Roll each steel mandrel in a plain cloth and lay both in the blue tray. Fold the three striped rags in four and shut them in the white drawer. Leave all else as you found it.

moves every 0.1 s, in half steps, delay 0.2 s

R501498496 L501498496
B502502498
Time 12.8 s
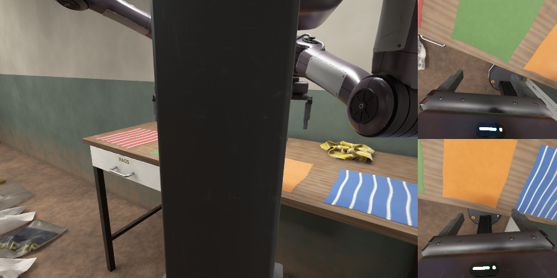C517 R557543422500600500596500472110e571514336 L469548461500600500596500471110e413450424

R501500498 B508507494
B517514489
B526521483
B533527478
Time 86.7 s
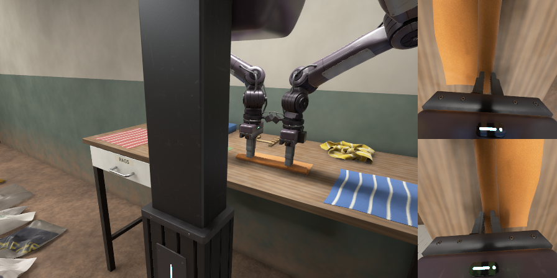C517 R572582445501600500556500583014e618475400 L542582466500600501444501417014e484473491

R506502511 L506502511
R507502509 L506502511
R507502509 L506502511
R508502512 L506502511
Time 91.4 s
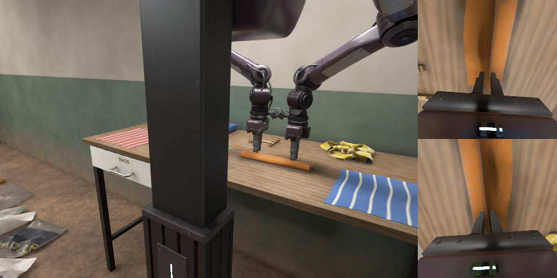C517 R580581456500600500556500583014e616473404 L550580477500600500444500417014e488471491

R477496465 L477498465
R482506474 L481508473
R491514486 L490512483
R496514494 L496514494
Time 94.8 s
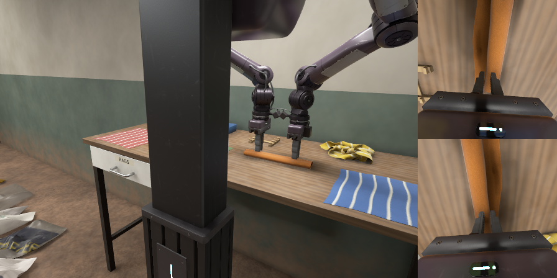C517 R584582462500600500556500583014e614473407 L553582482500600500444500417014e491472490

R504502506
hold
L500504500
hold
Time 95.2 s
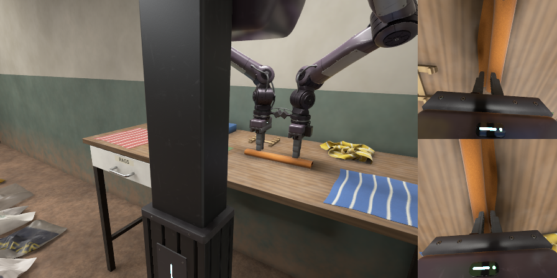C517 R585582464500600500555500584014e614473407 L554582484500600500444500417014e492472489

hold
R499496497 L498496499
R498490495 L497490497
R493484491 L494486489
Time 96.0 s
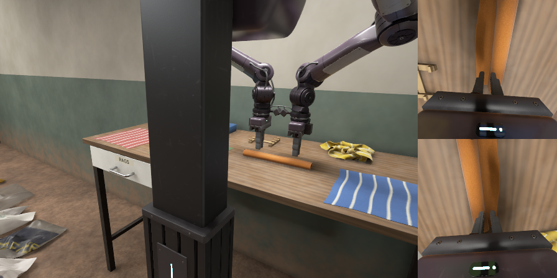C517 R582579460500600500556500583014e616472404 L552579481500600501444501417014e489471491

R490514483498500499500 L489512485
R494514493 L496514494
R498510499 L499512497
hold
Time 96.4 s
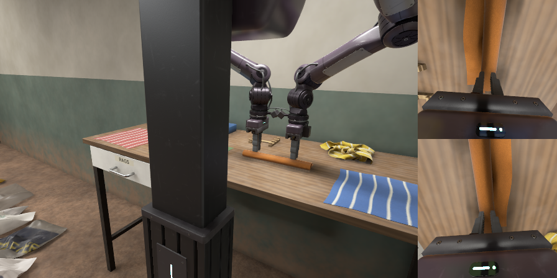C517 R580581456500600500556500583014e616474403 L549581477500600501444501417014e487472490

R499500497
hold
hold
hold
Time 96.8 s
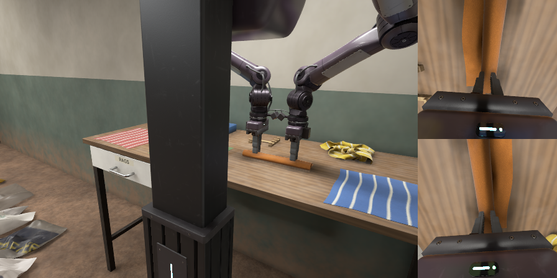C517 R580582457500600500556500583014e616474403 L549582477500600500444500417014e487473490

hold
R499502497 L499502497
R499504497
R499504497
L500502500
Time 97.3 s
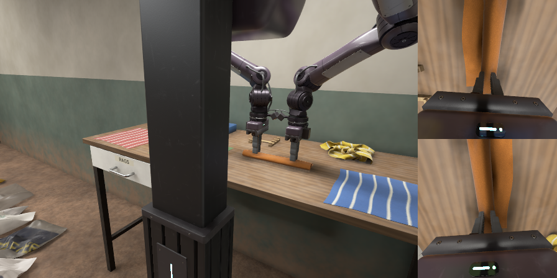C517 R580582457500600500556500583014e616475403 L549582477500600500444500417014e488473490

R503504503 L504502506
R507504509 L506502511
R510504513 L509502514
R509504514 L509504514
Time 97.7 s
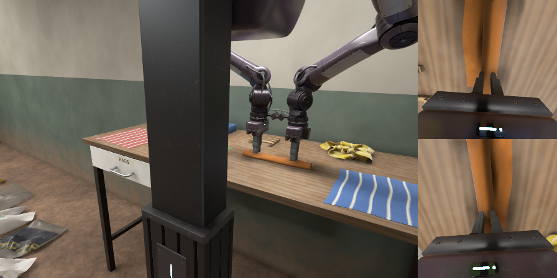C517 R580582457500600500556500583014e615475404 L550582478500600500444500417014e488473490

R509504514 L509504514
R510504513 L509504514
R510504513 L507504514
R508502512 L507502514
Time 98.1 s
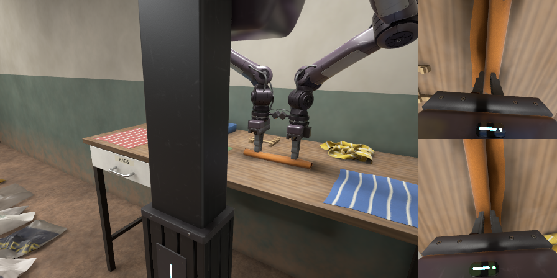C517 R583582461500600499556500583013e614474406 L552582481500600500444500417014e490473490

R508502512 L508502512
R510502513 L507502514
R508502512 L507502514
R510502513 L507502514
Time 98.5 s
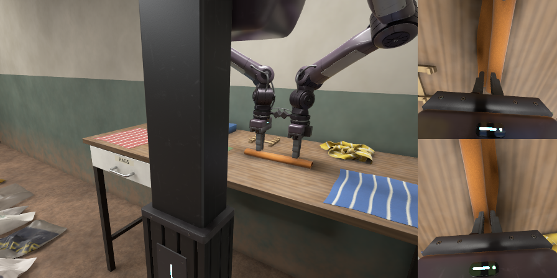C517 R584582463500600499556500583014e613474407 L554582484500600500444500417014e491472489

R510502513 L508502512
R508502512 L507502514
R506500511 L508498512
R508498512 L508498512
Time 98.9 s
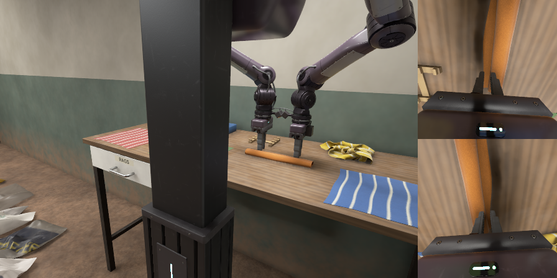C517 R587582467500600499556500583014e612474409 L556582487500600500444500417014e494472488

R508500512 L508500512
R508502512 L506500511
L504500506
hold
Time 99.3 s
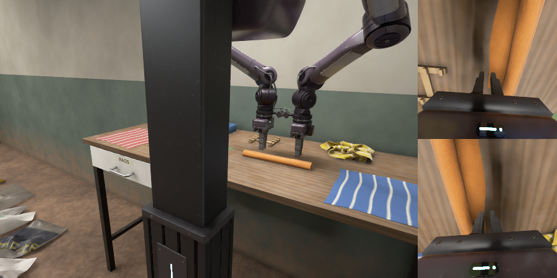C517 R589583470500600500556500583014e610474411 L558582490500600500444500417014e496472488

hold
hold
R499492497 L497492497
R500486496 L497486497
R495482491 L494484493
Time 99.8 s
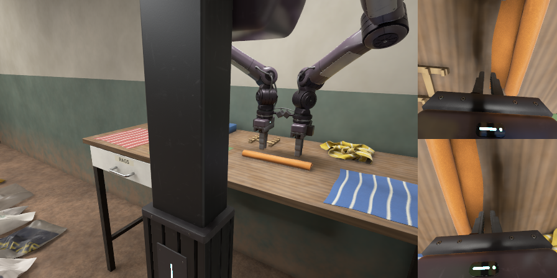C517 R589583470500600500556500583014e610474411 L559582490500600500444500417014e496472488

R489484485 L487484484
R482488474 L481488473
R477492465 L477494465
R474496462 L476498463
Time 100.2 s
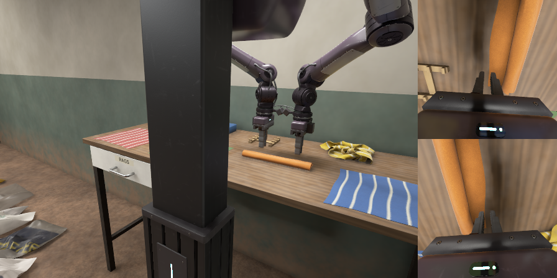C517 R588580468500600500556500583014e613473408 L557579488500600500444501417014e493471490

R476496463 L475498464
R475496464 L475498464
R477496465 L475496464
R477498465 L475498464
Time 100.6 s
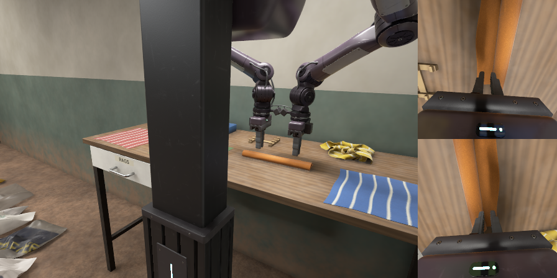C517 R583579460500600500556500583014e616474404 L552579481500600501444501417014e488472491

R478500468 L478500468
R484506476 L484506476
R491512486 L490512487
R496512494 L496512494
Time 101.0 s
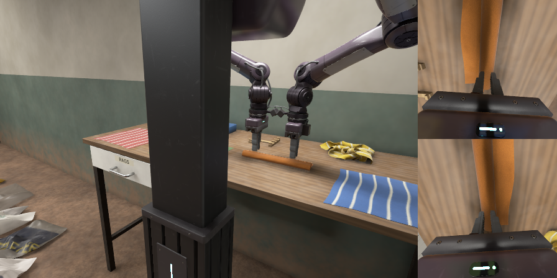C517 R578579453500600500556500583014e617475401 L547579474500600501444501417014e484473491

R498508499 L499510497
R501504498
L499500497
L501498498500498500500
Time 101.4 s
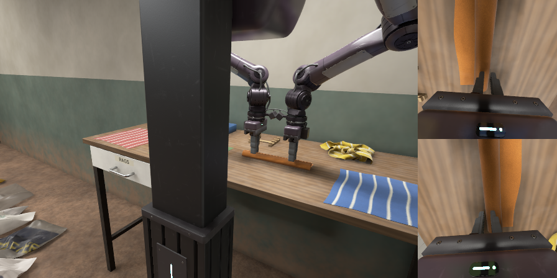C517 R577581453500600500556500583014e617476401 L547581473500600500444500417014e485474490

R499500497502500501500
hold
hold
R498498499
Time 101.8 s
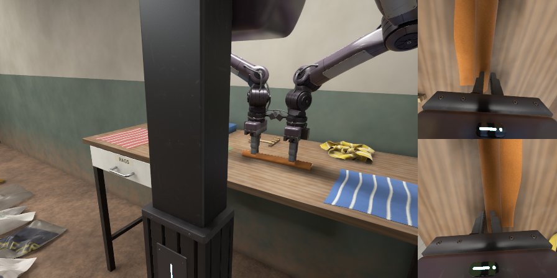C517 R577581452500600500556500583014e617476400 L547581473500600500445500416014e485474490

hold
R498500499 L499500497
R498502499 L499502497
R499504497
R501506498 L498500499
R503506503 L500502504
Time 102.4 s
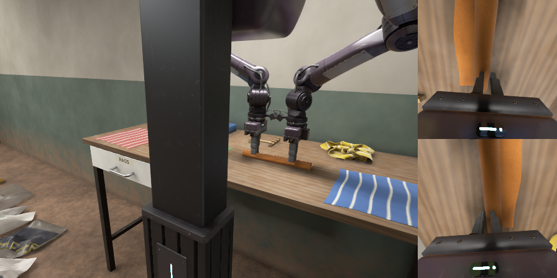C517 R577582453500600500556500583014e617476400 L547582473500600500445500416014e485475490

R506506507 L505502510
R509504510 L507502514
R508504512 L507502514
R508504512 L506502511
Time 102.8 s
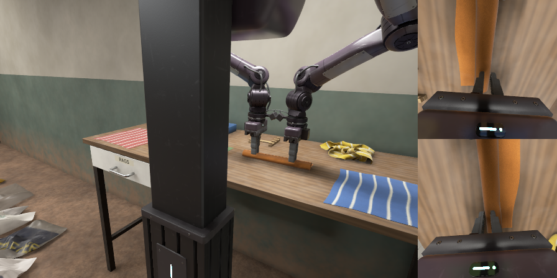C517 R578582454500600501556499583013e616476401 L548582474500600500445500417014e486474490

R507502509 L506504511
R507502509 L506502511
R507502509 L506502511
R509502510 L506502511
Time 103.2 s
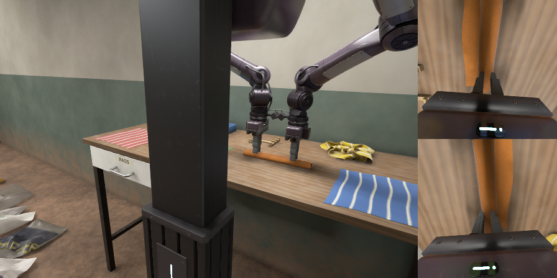C517 R580582457500600501556499583014e616476402 L550582477500600500445501416014e487474490

R508500512 L506500511
R506500511 L506500511
R508500512 L507502514
R508502512 L509502514
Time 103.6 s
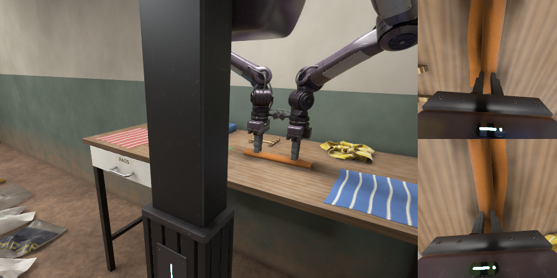C517 R582582460500600500556500583014e615475404 L551582480500600500445500417014e489474489

R509502514 L509504516
R508502512 L507504514
R508504512 L507502514
R508502512 L506502513
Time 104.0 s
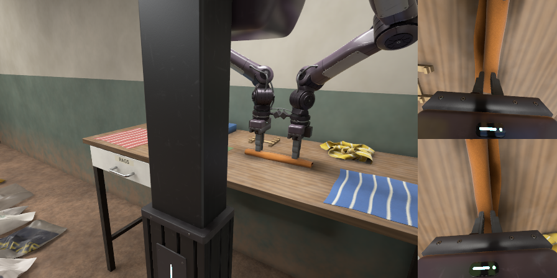C517 R584582463500600500556500583014e614475405 L554582483500600500445500417014e491474489

R507502509 L506502513
R507504509 L508502512
R507504509 L506502511
R504504506 L504502506
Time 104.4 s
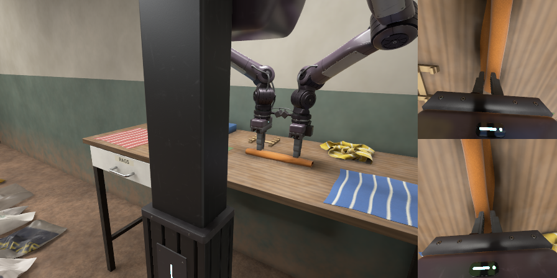C517 R586582465500600500556500583014e613475407 L555581486500600500445500416014e492473488

hold
R499502497 L498500499
hold
hold
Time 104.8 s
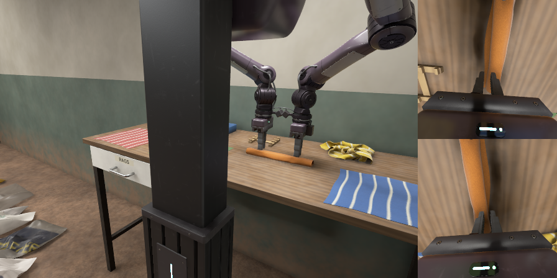C517 R587582467500600500556500583013e612475407 L556581487500600500445500417014e493473488

hold
L498494499
L497490497
L493486491
L488486482
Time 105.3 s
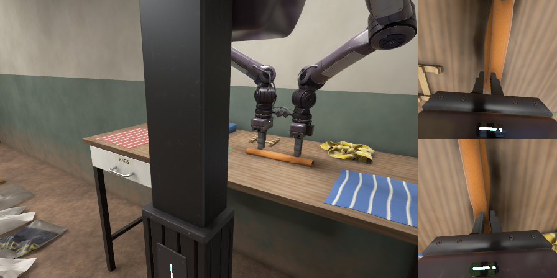C517 R587582467500600500556500583013e612475407 L556581487500600500445500416014e492473489

L481492473500502500500
L478500470
L482508474
L489512485
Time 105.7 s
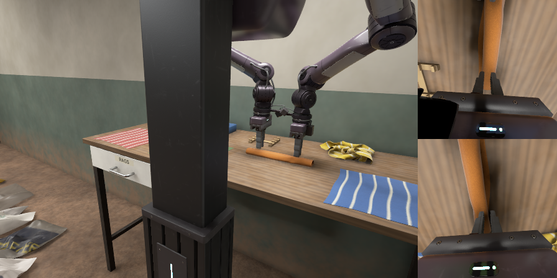C517 R587582467500600500556500583013e612475407 L553579482500600500444500417014e489473490

L494514493
L499512497
hold
hold
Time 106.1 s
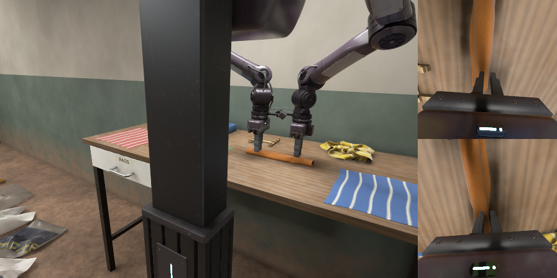C517 R587582467500600500556500583013e612475407 L552581480500600500444500417014e488474489

hold
R499496497
R500492496
R496488494
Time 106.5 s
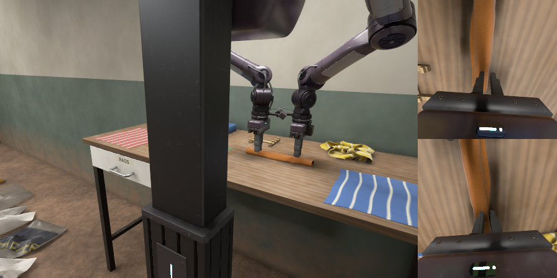C517 R587582467500600500556500583014e612475407 L552582480500600501444501417014e488474489

R493486491
R488488480
R482494474
R481500471498500499500
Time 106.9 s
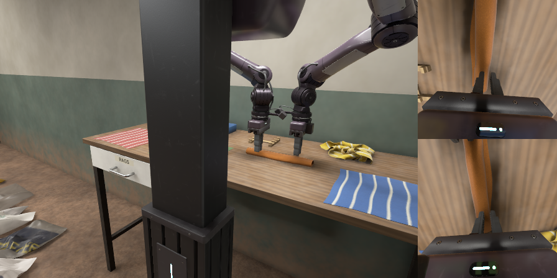C517 R585579465500600500556500583014e614474406 L552582480500600501444501417014e488474489

R484504474
R489510485
R494514493
R497512497
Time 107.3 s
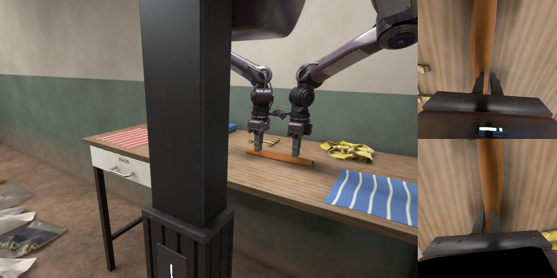C517 R582580460500600500556500583014e615475404 L552582480500600501444501417014e488474489

R499508497
hold
hold
hold
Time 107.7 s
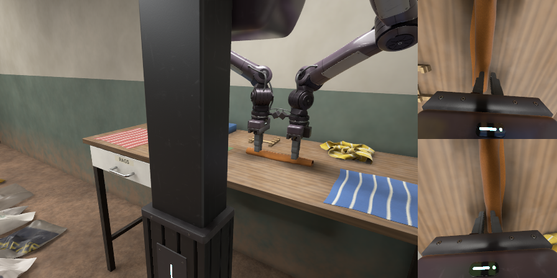C517 R582582460500600500556500583013e614476404 L552582480500600501444501417014e488474489

L498504499
R501504503 L501502503
R506504507 L506502507
R507504509 L507502509
R507502509 L506502511
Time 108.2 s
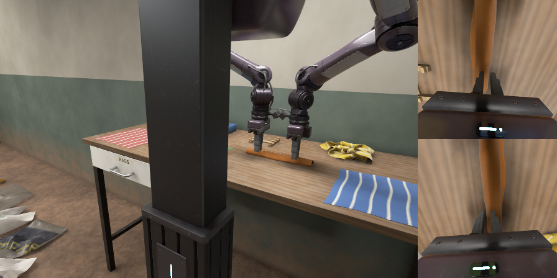C517 R582582460500600500556500583013e614476404 L552581481500600501444501417014e489474489

R507502509 L506502511
R509502510 L506502511
R507502509 L507502509
R507502509 L507502509
